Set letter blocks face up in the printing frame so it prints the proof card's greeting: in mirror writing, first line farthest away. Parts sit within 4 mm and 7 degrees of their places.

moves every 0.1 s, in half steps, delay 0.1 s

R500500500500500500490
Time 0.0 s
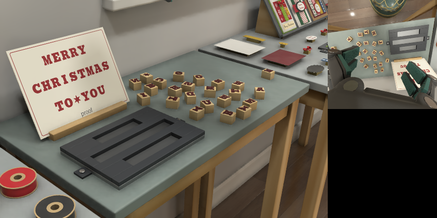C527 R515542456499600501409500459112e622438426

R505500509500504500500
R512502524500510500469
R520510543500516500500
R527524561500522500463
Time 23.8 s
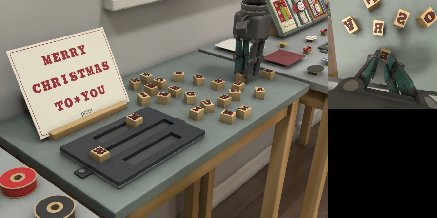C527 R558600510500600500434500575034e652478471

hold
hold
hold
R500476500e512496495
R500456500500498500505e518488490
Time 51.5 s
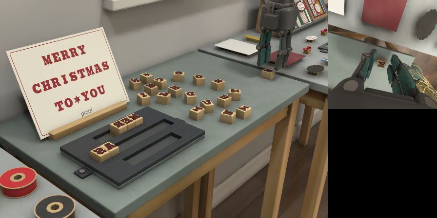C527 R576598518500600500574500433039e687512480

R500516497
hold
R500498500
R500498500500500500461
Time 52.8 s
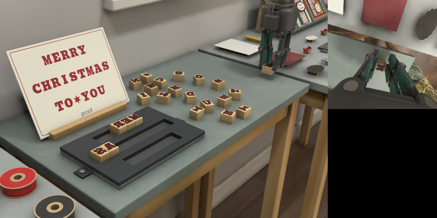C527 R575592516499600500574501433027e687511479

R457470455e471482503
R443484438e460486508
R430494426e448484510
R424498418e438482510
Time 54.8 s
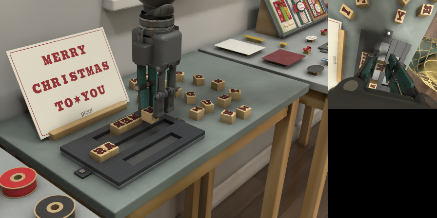C527 R492589428501600500574500433027e601495472

R447504443e434504471
R458506457e451504479
R474508472
R486508486
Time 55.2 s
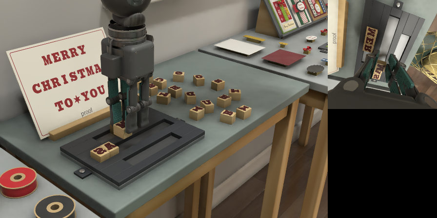C527 R485591420500600500574500433027e589496467

hold
R499500498
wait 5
R501500502
hold
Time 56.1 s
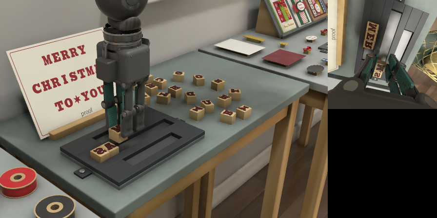C527 R484591419500600500574500433027e588496466

R503500500
hold
hold
R499508498
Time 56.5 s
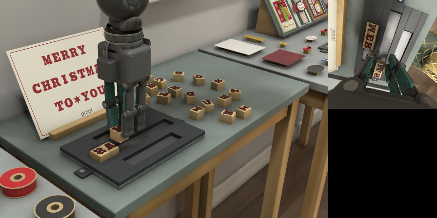C527 R484591420500600500574500433027e589496466

R500518497
R500522497
R499520498
R497518497e494514502
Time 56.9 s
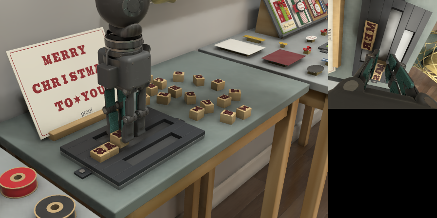C527 R484595419500600500574500433027e587497466

R497516497500500500510e494514502
R499510498500500500507
hold
hold
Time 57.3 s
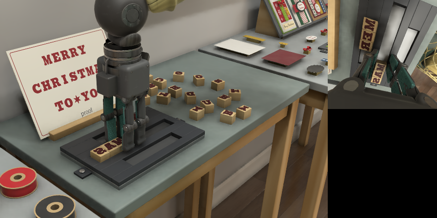C527 R484598419500600500574500433034e586499467

hold
hold
R499482498
R501464502500500500505
R512466511500496500500
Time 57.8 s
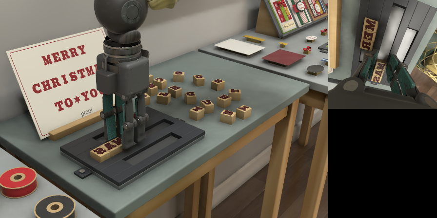C527 R484594419500600500574500433039e587497466

R523480525500492500500e533498517
R540492545500488500500e551506530
R557496559500484500500e569506536
R569496570500480500500e585506539
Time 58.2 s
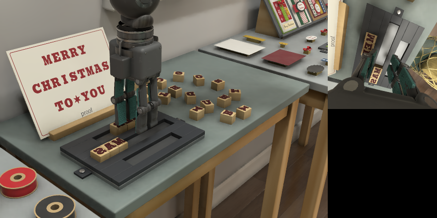C527 R494591430499600500581501441039e599497472

R574498576500478500500e592510538
R575500580499478498500e595512535
R576502582499476498500e594514531
R578500584500476500500e597516528
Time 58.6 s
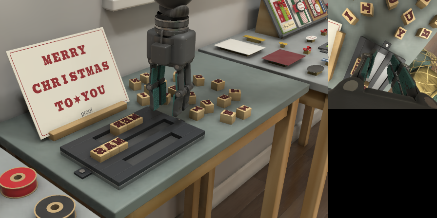C527 R509591446499600500589500455039e620499479

R576500582502478499500e595516523
R575500580502478499500e592516517
R577500579499476498500e592518514
R576500582499476498500e593518511
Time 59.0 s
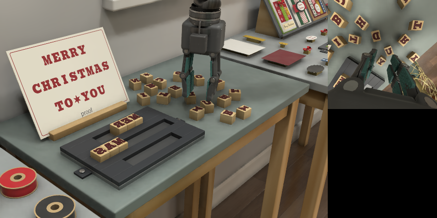C527 R528591466500600499596500473039e641503484

R574500582502478499500e586518506
R569502573502480499500e578518503
R561502564500482500500e568516500
R547500550500486500500e551510499
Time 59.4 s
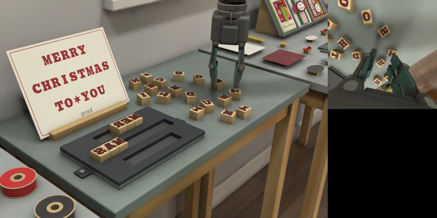C527 R542591480499600500599500487039e659508485

R530500532502492499500e530506498
R513500515502496499500
hold
R500500500
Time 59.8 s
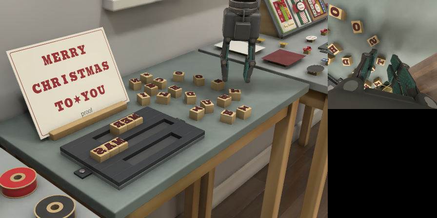C527 R546592485500600500600500491039e664509484

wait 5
R497500497
hold
hold
hold
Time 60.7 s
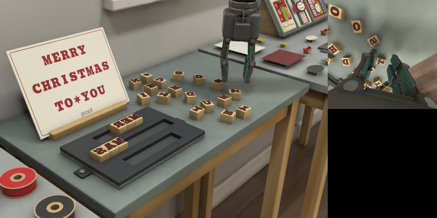C527 R546592484500600500600500491039e663509484

R498518501
R497536500
R499540498
R500530500e497518505
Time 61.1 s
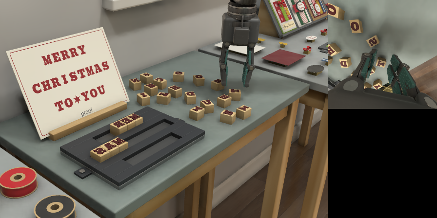C527 R545597484500600500600500491039e662511485

R500514500
hold
hold
R499500498500500500461
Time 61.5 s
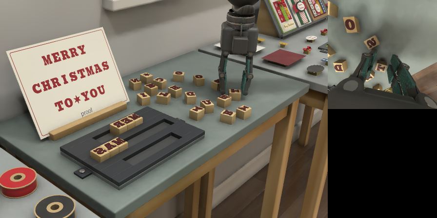C527 R545600484500600500600500491039e662512486

hold
hold
hold
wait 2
R500482500
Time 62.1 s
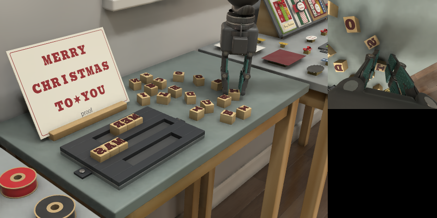C527 R545600484500600500600500491027e662512486

R499464498
R490454488500504500500
R475458474500508500500e481478495
R457472455500512500500e457482499
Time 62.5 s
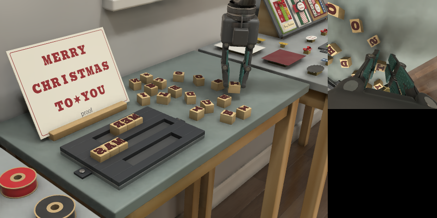C527 R544592483500600500599500489027e660507484

R441484439500518500500e436480499
R430492426500522500500e418478496
R424498418500524500500e411480494
R422500416500526500500e406480490
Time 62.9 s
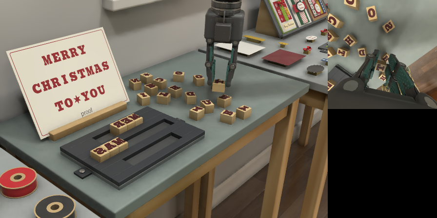C527 R530589469500600500597500475027e644503484

R422500416500526500500e405482486
R421500415500524500500e405484483
R422500416500524500500e403484477
R421498418498526501500e404484473
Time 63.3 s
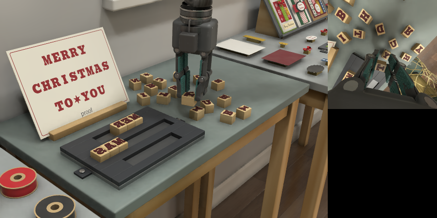C527 R513589450501600500590500456027e622499479

R422500416500526503500e406486469
R426500421501524502500e409488466
R434502430500520500500e421490467
R446504441498516501500e433494470
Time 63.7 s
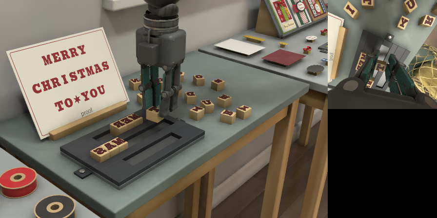C527 R496589432500600500580500440027e601496472

R460506455498514501500e450498477
R474506472501510502500e467502486
R486506486e484504493
R495504494e493504498
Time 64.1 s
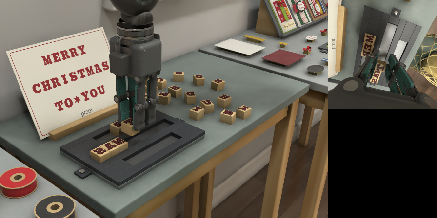C527 R488591424500600501574500433027e593496468

hold
hold
hold
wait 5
R502510499
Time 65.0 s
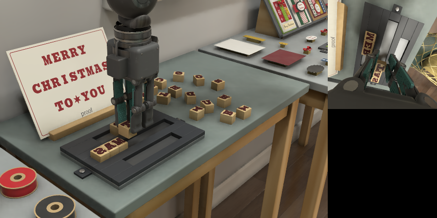C527 R488591423500600501575500433027e593496468

R502518499
R499522498
R499520498
R499518498
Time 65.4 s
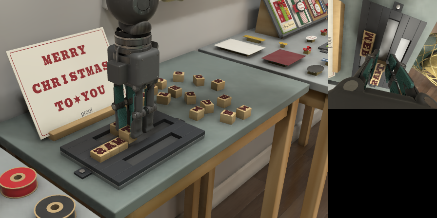C527 R488595423500600500575500433027e591497469

R497516497500502500510
R497512497500500500507
hold
hold
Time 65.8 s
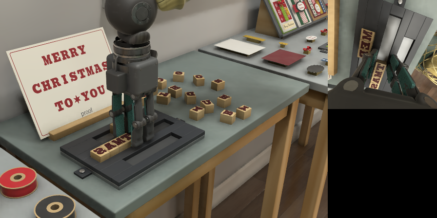C527 R487598423500600500574500433034e590498468

hold
hold
R500480500
R503464503500502500505e513486500
R512468514500510500500e522486505
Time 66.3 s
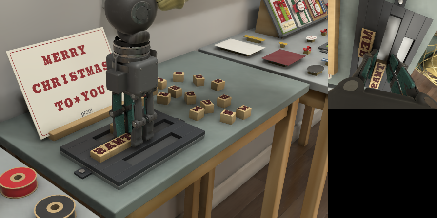C527 R487595423500600501574500433034e592497468

R523482530500522500500e533486509
R539490553500538500500e551482514
R555494572500552500500e569480520
R566498585500562500500e580478521
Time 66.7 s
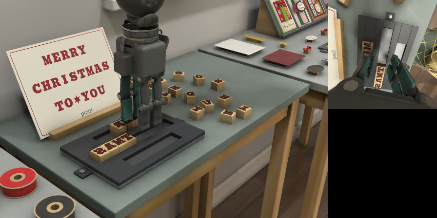C527 R496591434500600500553501415039e603493471

R574500595500568500500e586478519
R575500599499570498500e588480515
R575498599499570498500e584482510
R574498597502572499500e582482507
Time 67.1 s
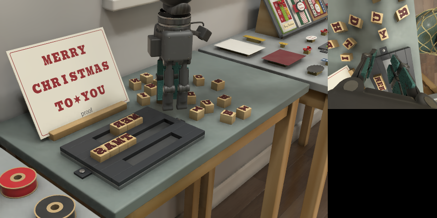C527 R512591455500600499503500400039e622489475

R574498597502572499500e578484505
R575500599502570499500e575486502
R574502597502570499500e571488501
R569500588502564499500e561490498
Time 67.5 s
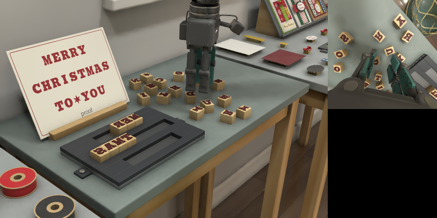C527 R527591474500600500456500410039e639486476

R560500578502556499500e550492497
R544500559500542500500
R529500541500528500500
R514500520502516499500
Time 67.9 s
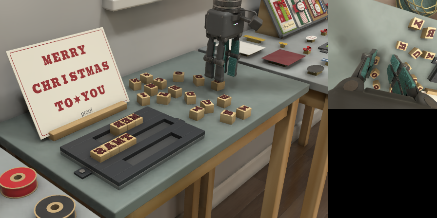C527 R539591490499600500426499433039e649485475

hold
R499500498
hold
hold
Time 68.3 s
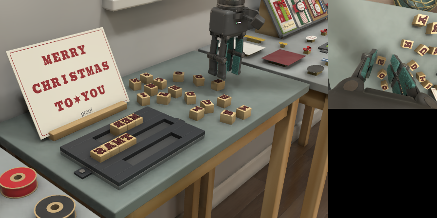C527 R540592491500600500423500436039e649484475

hold
hold
hold
R499518498
R499536498e491518511
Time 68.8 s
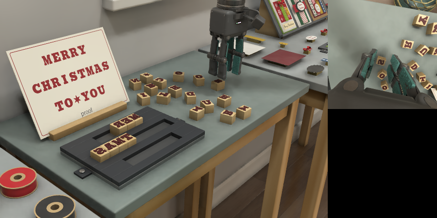C527 R540594491500600500423500436039e648485475

R499540498e492522512
R500530500
R502516499
hold
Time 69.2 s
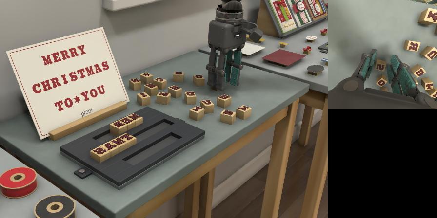C527 R540600491500600500423500436039e646488477

hold
R500498500500500500461
hold
hold
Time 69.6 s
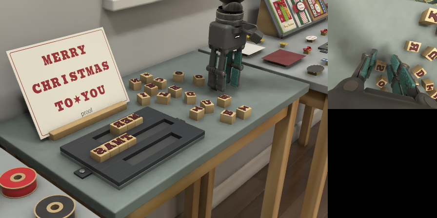C527 R540600491500600500423500436027e647488477

hold
hold
hold
R500484500
R497466497500498500500
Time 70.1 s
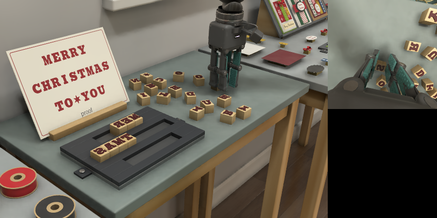C527 R540599491500600500423500436027e647487477

R490456488500490500500
R480458473500480500500e495488494
R464470454499464498500e480496498
R452484436500452500500e463502500
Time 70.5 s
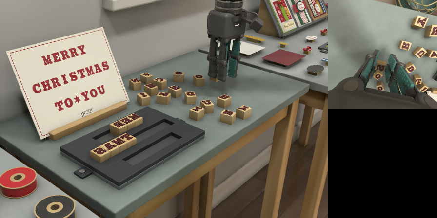C527 R537590487500600500431500428027e645484475

R440494422500442500500e450506500
R437496415500434500500e442510502
R434498412498432501500e439512502
R434500412498434501500e435514500
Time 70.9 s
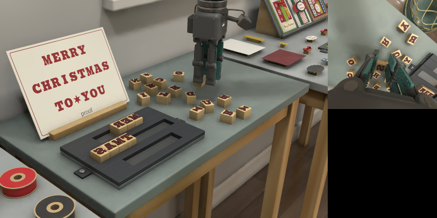C527 R522589467500600500477500403027e633486475

R434502412498432501500e431516498
R435500413500432500500e429518497
R434500415500434500500e427520494
R434500415498434501500e426520489
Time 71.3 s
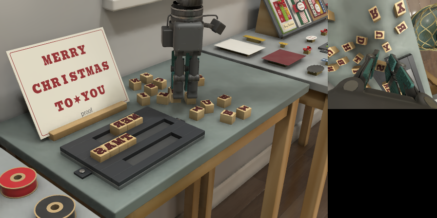C527 R507589448500600501528501404027e617489474

R439502418498436501500e429522489
R444502424498442501500e433522488
R454504439498454501500e444520489
R464508454500464500500e455516490
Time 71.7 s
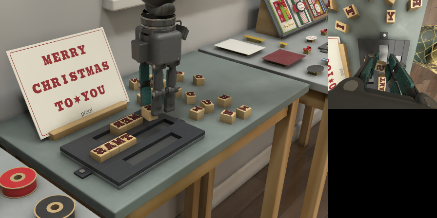C527 R496590433500600500563500422027e602494471

R478508471500476500500
R489508483498488501500
hold
hold
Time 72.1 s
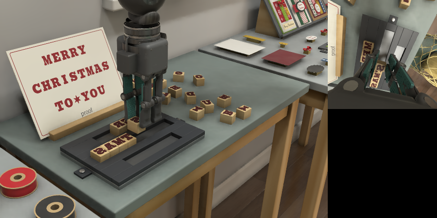C527 R492591428500600500574500433027e597496471

hold
hold
hold
R500508497
R500518497
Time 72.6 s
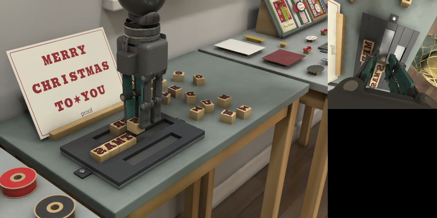C527 R492592428500600500574500433027e597496471

R499522498
R500520500
R499518498
R496518495500500500510e493510501
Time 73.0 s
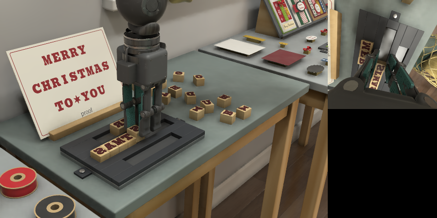C527 R491597427500600500574500433027e596497471

R497512497500500500507e496508501
Re498506501
hold
hold
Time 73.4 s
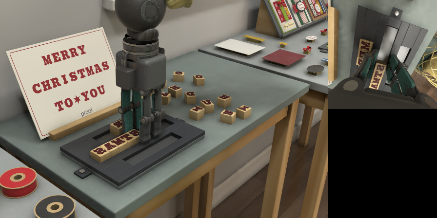C527 R491598427500600500574500433034e595499471

hold
R500480500
R501462502502500499505
R500462513503502497500e506482495
R500474528505506493500e503490497
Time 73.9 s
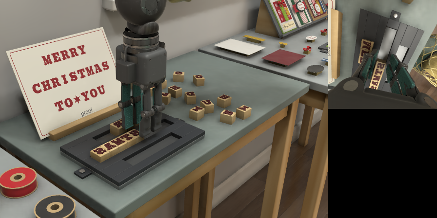C527 R491593428500600500574500433039e597495470

R502488553505510488500e498492494
R504494570510514484500e489490491
R502496584513518481500e484490487
R504498596515520480500e480492485
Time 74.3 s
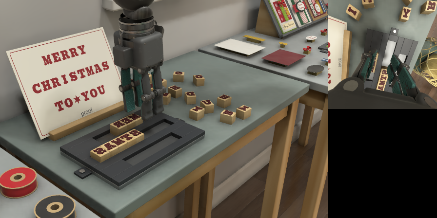C527 R492590440510599506568497426039e595494468

R505500600517522480500e474496485
R506498597519520479500e470496483
R504498588519518482500e470498483
R503498578517516483500e472502485
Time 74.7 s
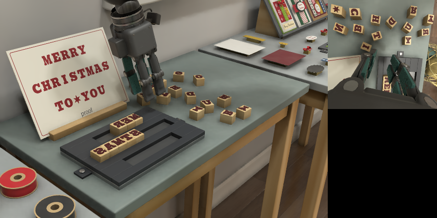C527 R493590464528595515553497415039e589493465

R503500560514512488500
R501500541509508492500
R501498520
hold
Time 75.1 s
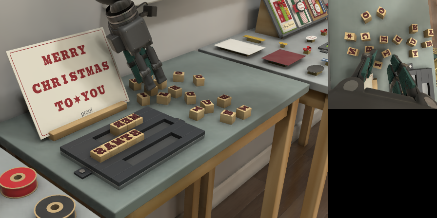C527 R494590473536592518547499412039e586494464

R500500500503500500500
hold
hold
hold
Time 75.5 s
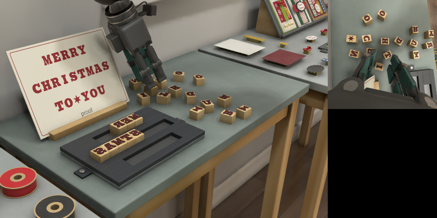C527 R494590473536591519547500412039e585494463

R500518500
R500538500
R500542500e494524508
R500530500
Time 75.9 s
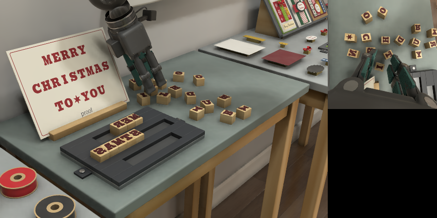C527 R494595473536591519547500412039e584497464

R500516500
hold
hold
R500498500500498500461
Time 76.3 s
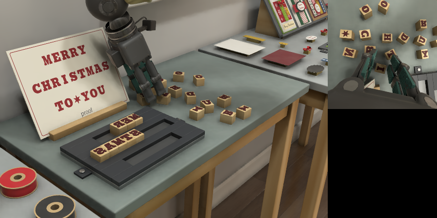C527 R494598474536591519547500412039e584498465

hold
R502500499500500500500
hold
R500500500
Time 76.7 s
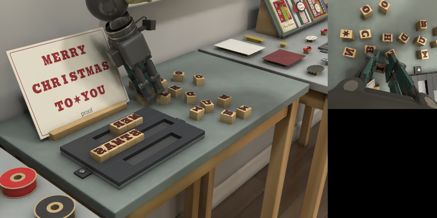C527 R494598474536591520548500412027e584498465

hold
hold
R500482500
R500466497
R500456484500496500500e510476494
